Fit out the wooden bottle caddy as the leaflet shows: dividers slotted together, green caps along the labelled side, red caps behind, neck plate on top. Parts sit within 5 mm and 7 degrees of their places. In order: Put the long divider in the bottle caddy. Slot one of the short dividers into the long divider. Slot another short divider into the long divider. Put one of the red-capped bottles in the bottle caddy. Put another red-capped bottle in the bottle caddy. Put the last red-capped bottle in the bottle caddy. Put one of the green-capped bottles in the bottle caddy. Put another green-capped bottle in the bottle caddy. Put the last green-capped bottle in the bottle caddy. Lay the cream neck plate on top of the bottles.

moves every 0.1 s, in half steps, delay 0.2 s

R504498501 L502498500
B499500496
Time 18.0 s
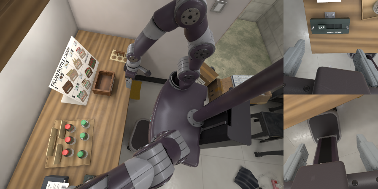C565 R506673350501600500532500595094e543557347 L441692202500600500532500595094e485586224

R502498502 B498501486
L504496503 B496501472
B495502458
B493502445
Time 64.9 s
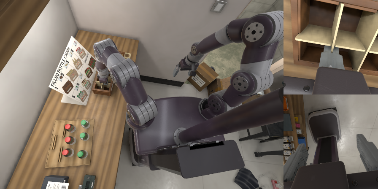C565 R585673365500600499599500513094e598557330 L458736376500600500512500599002e475616350

hold
hold
hold
hold
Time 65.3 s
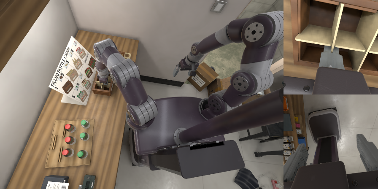C565 R585674365500600499599500513094e598557331 L458736376500600500512500599002e475616350

L502498498
L502498498500500500514
hold
hold
hold
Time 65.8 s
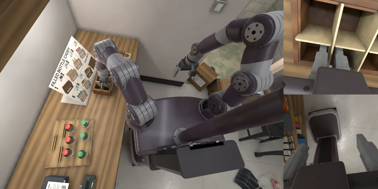C565 R585673365500600499599500513094e598557330 L458736376500600500512500599016e475616350

hold
hold
hold
L500472498
L501448496500500500505
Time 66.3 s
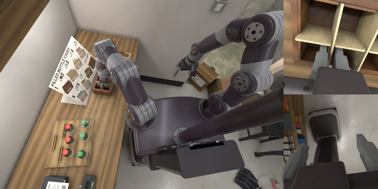C565 R585673365500600499599500513094e598557330 L458736376500600500512500599016e475616350

L496432487
L489432472500500500504
L471446444
L457466419498500500504
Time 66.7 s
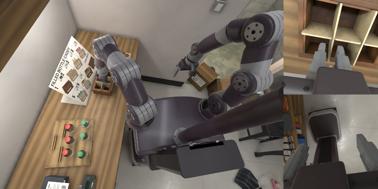C565 R585674365500600499599500513094e598557330 L457726374500600501512499599025e475604347

L450482404
L447490399498500500505
L445494397
L445496397500500500505
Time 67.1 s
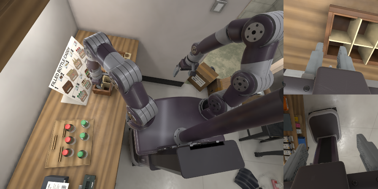C565 R585673365500600499599500513094e598557330 L446720356500600501512499599034e467598335

L447496397
L447496397498500502504
L447494397
L445494397498500502505
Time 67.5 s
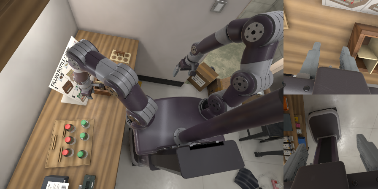C565 R585673365500600499599500513094e598557331 L434719335500600501512499599043e458597321

L445496397
L445496397498500502505
L447496397
L447496397498500502503
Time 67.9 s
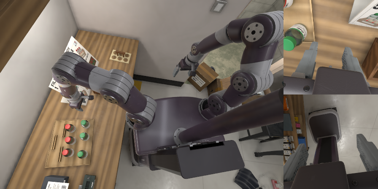C565 R585673365500600499599500513094e598557331 L424719317500600501512499599053e451597306

L452496406
L457496419
L468496439
L479496458
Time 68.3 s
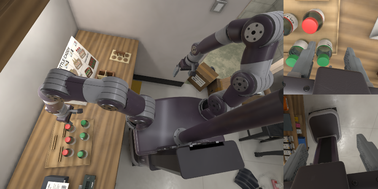C565 R585673365500600499599500513094e598557331 L413718297500600501512499599056e447600293

L492498478
L497498491500500500503
hold
hold
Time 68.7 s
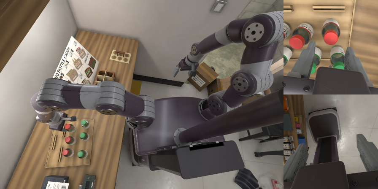C565 R585673365500600499599500513094e598557331 L409718290500600500512500599056e446601289

L502498500
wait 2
L496516501500500500489
L491536503
L494548501
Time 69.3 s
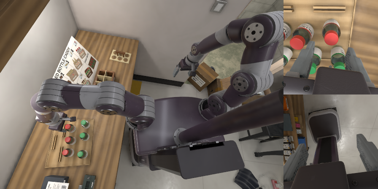C565 R585673365500600499599500513094e598557331 L409718290500600500512500599059e445602289

L498550500
L502542498
L504530499
L502514500
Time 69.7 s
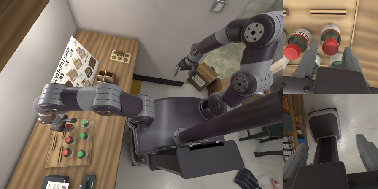C565 R585673365500600499599500513094e598557331 L407729290501600500512500599048e442611290

hold
L502498500
L502498498500500502460
L502498498500500502460
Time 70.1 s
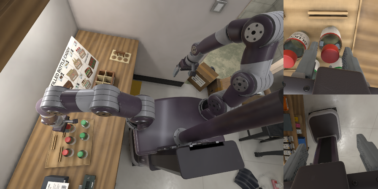C565 R585673365500600499599500513094e598557331 L407732290500600500512500599048e442613290

L502498498500500500460
L502498500500500500490
L502498500500500500490
L502498500500500500490
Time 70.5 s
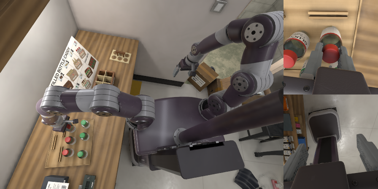C565 R585673365500600499599500513094e598557331 L407732290500600500512500599031e442613290

hold
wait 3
L502476498
L502454498
L502430500
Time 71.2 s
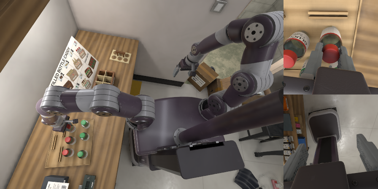C565 R585673365500600499599500513094e598557331 L407730290500600500512500599031e442612290

L504416501
L502406500
L504406501
L512418512
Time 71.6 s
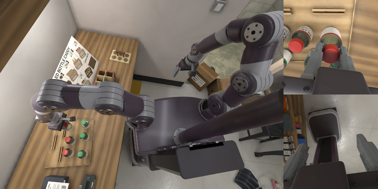C565 R585673365500600499599500513094e598557331 L408714290499600500512500599031e447598290

L525434529
L541462554
L556484575
L562496588
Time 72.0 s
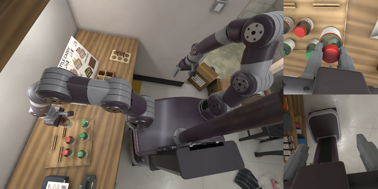C565 R585673365500600499599500513094e598557331 L412701296499600500512500599031e453587293

L559496594
L556496597
L549496600
L543498603
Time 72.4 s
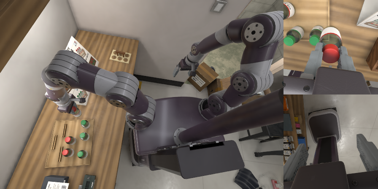C565 R585673365500600499599500513094e598557331 L424701315499600500512501599031e459583305

L536498606
L529496609
L523496610
L519496609
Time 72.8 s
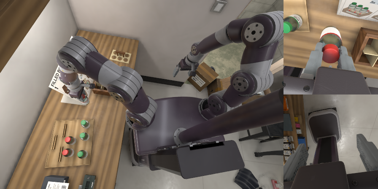C565 R585673365500600499599500513094e598557331 L432701337500600499512501599031e464584319

L519496611
L521496609
L525496610
L527496608
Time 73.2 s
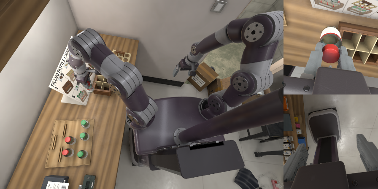C565 R585673365500600499599500513094e598557330 L436701360500600499512501599031e468588332

L532496607
L534496608
L534498604
L531506591
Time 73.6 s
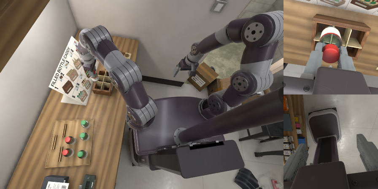C565 R585673365500600499599500513094e598557330 L442701382500600499512501599031e473594343

L528514572
L519524544
L509528520
L503520505
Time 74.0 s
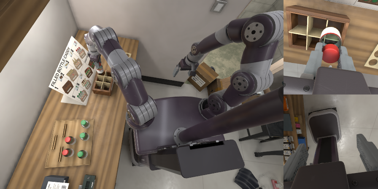C565 R585674365500600499599500513094e598557330 L447704397500600500512500599031e476603351

hold
hold
hold
L502510500
L500526500500498502500
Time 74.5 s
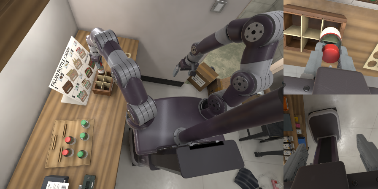C565 R585673365500600499599500513094e598557330 L447707398500600500512500599031e476605352

L500536500
L502540498
L503550496
L502556498
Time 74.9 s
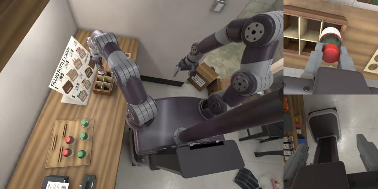C565 R585673365500600499599500513094e598557330 L447715398499600500511500599031e475611354

L502552498
L502542498
L500532498
L502522498
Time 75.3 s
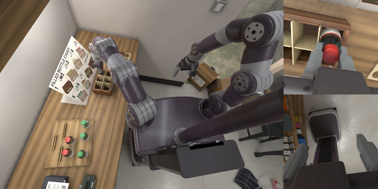C565 R585673365500600499599500513094e598557330 L447726398499600500511500599031e475621355

L502510498
hold
hold
L502496498
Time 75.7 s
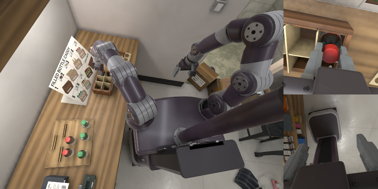C565 R585673365500600499599500513094e598557330 L447730398499600500511500599031e474624355

hold
hold
hold
L502498498500500500511
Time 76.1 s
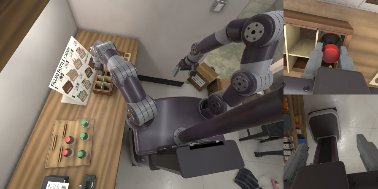C565 R585673365500600499599500513094e598557330 L447730398499600500511500599031e474624355

hold
hold
hold
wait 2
L501474496
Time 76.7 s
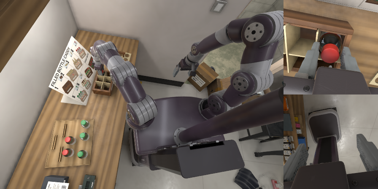C565 R585673365500600499599500513094e598557330 L447730398499600500511500599042e474624355

L500454490
L495448469
L488454441500500500503
L480466415
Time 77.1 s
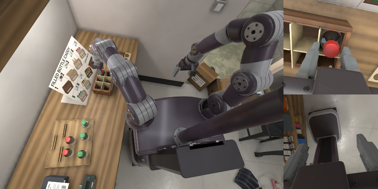C565 R585674365500600499599500513094e598557330 L447723396499600500511500599042e474616354

L477480400
L476492394
L474496392
L474498392
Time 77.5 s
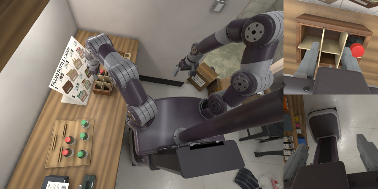C565 R585673365500600499599500513094e598557330 L442718377499600501511499599045e469605344

L476498392498500500504
L476498392
L476498392498500500503
L474498392
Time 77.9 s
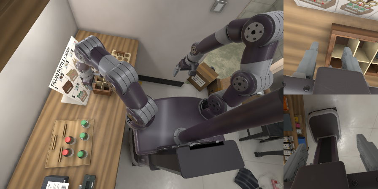C565 R585673365500600499599500513094e598557331 L436718355499600501511499599049e463600333

L474498394
L476498392
L474498392498500500503
L476498392
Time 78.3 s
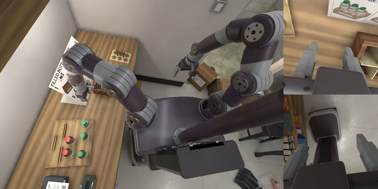C565 R585673365500600499599500513094e598557331 L430718334500600501511499599049e457597319

L474498392
L474498392
L476498392498500500503
L476498392
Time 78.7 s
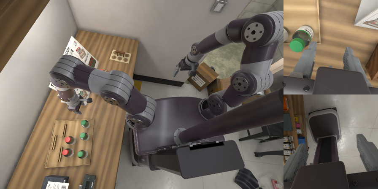C565 R585673365500600499599500513094e598557331 L424718312500600501511499599052e452596304

L474500392
L474500392
L474498396
L478498405
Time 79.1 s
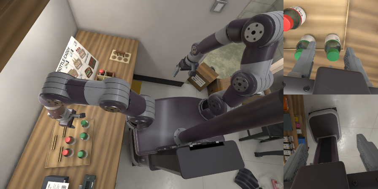C565 R585673365500600499599500513094e598557331 L419718290500600501511499599055e449597289

L482498418498500502503
L486498439
L491498460
L496498479
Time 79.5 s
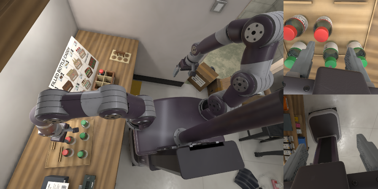C565 R585673365500600499599500513094e598557331 L414718273500600500511500599058e448599278

L499498492
hold
L502498500500500500500
hold
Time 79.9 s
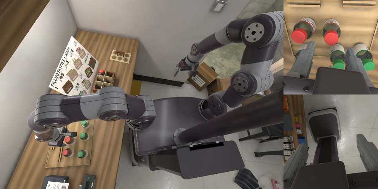C565 R585673365500600499599500513094e598557331 L413718270500600500511500599058e448600277

hold
L496518499500500500489
L492536501
L492548501
L496548499
L502542500
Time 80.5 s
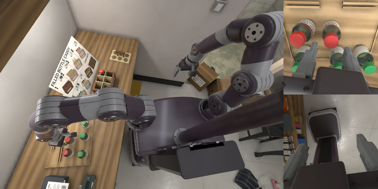C565 R585673365500600499599500513094e598557331 L412723270500600500511500599047e446606276

L504530501
L502514500
hold
L502498500
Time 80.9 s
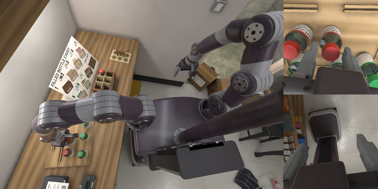C565 R585673365500600499599500513094e598557331 L412731270500600500511500599047e444612276

L502498500500500500460
L502498500500500500460
L502498500500500500460
hold
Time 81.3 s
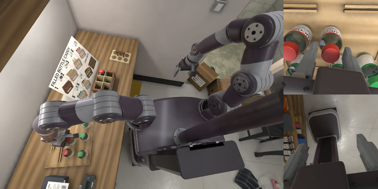C565 R585673365500600499599500513094e598557331 L412731270500600500511500599031e444612276

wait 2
L502478498
L502456498
L500432500
L502418500
